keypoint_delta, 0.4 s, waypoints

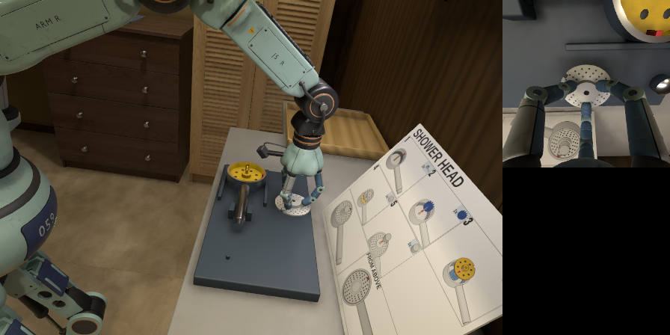R 159 478 669, 1 100 1, 58 -1 82, 35, tips 0 -25 147, 22 12 147, -23 13 146. Base. Camera 521, 6 52 85, 99 -12 0

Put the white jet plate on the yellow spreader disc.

R501507500510499515489500486t500509497i489495496m509495497 B500500500
